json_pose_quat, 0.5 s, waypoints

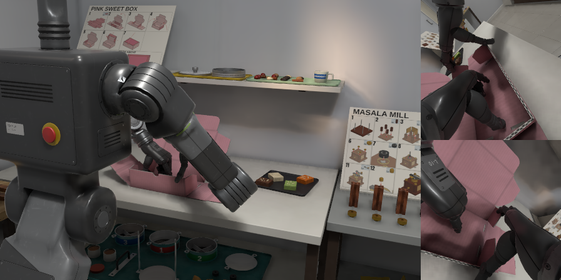R 459 -99 58, 9 -1 -100, 99 -11 9, 96, tips 15 -37 106, 21 129 107, 3 131 108, -13 131 104, -31 125 84. L 461 28 14, 4 -1 -100, 0 100 -1, 69, tips 16 11 122, 15 -102 125, 6 -43 74, -10 -40 66, -21 -39 60. Base. Camera -726 -688 536, 88 39 -26, 41 -91 2
{"right": {"position": [0.459, -0.099, 0.058], "rotation": [0.032, 0.746, 0.665, 0.030], "gripper": 0.096, "thumb": [0.015, -0.037, 0.106], "index": [0.021, 0.129, 0.107], "middle": [0.003, 0.131, 0.108], "ring": [-0.013, 0.131, 0.104], "little": [-0.031, 0.125, 0.084]}, "left": {"position": [0.461, 0.028, 0.014], "rotation": [0.022, 0.000, 1.000, -0.003], "gripper": 0.069, "thumb": [0.016, 0.011, 0.122], "index": [0.015, -0.102, 0.125], "middle": [0.006, -0.043, 0.074], "ring": [-0.010, -0.040, 0.066], "little": [-0.021, -0.039, 0.060]}, "base": [0.000, 0.000, 0.000]}

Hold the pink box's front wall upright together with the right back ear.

{"right": {"position": [0.458, -0.101, 0.050], "rotation": [0.017, 0.746, 0.666, -0.014], "thumb": [0.014, -0.036, 0.106], "middle": [0.004, 0.130, 0.108], "little": [-0.031, 0.125, 0.083]}, "left": {"position": [0.459, 0.031, 0.004], "rotation": [0.017, -0.002, 1.000, 0.004], "gripper": 0.054, "thumb": [0.019, 0.009, 0.123], "index": [0.016, -0.091, 0.128], "little": [-0.021, -0.039, 0.059]}}
